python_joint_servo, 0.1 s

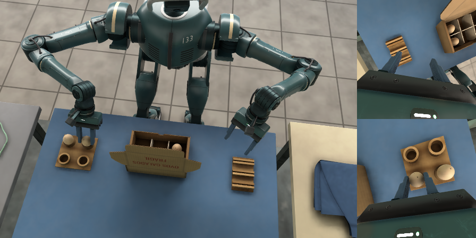R joints 86 65 -79 121 -113 82 59, 483 -271 43, 49 -2 -87, -5 -100 0, 37. L joints 100 64 -74 105 -82 89 8, 480 272 160, 33 -25 -91, -58 -82 1, 75. Torso joints 241. Base. Camera 959 85 1189, -47 -2 -88, -11 99 4
right.servo_j([1.494, 1.134, -1.381, 2.113, -1.972, 1.425, 1.034])
right.gripper.move(0.037)
left.servo_j([1.746, 1.121, -1.287, 1.835, -1.423, 1.549, 0.144])
left.gripper.move(0.075)
torso.move(0.241)
base.move(0.000, 0.000, 0.000)

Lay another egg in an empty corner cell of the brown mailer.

right.servo_j([1.554, 1.115, -1.334, 2.095, -1.900, 1.498, 1.013])
right.gripper.move(0.034)
